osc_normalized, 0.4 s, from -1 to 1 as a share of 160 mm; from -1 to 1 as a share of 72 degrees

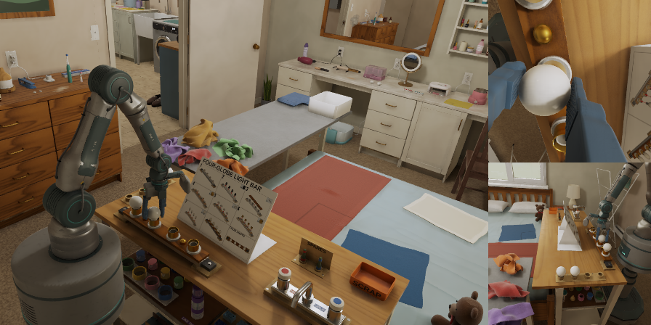R 395 -11 898, 0 1 -100, 90 -43 0, 53. Base. Camera -485 -1060 1863, 72 52 -46, 62 -78 7

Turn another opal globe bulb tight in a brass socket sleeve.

[-0.061, -0.061, -0.001, 0.001, 0.001, -0.420, -0.08, 0.000, 0.000, 0.000]
